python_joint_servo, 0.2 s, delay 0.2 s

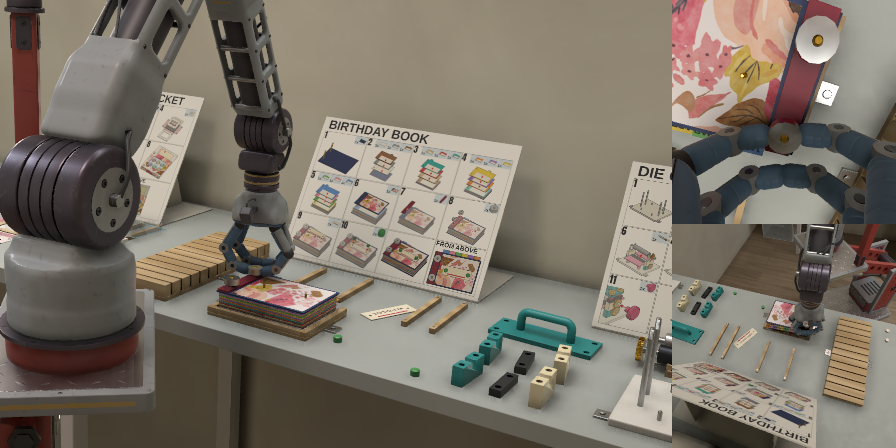R joints -55 34 119 0 27 -103, 562 390 46, 1 1 -100, -92 38 0, 18, tips 18 -17 131, 18 18 130, -18 4 130, -18 -6 129. Torso joints 403. Base. Camera 376 -1099 557, 20 94 -27, 98 -19 6
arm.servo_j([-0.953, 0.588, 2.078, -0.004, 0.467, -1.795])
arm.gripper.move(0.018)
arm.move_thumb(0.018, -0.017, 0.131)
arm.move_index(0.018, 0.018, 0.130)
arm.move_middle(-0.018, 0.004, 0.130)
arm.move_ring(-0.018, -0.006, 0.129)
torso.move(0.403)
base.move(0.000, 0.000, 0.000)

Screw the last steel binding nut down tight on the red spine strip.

arm.servo_j([-0.944, 0.590, 2.072, -0.005, 0.475, -1.519])
arm.gripper.move(0.000)
arm.move_thumb(0.018, 0.004, 0.118)
arm.move_index(0.018, -0.012, 0.112)
arm.move_middle(-0.018, -0.023, 0.107)
arm.move_ring(-0.018, 0.021, 0.108)
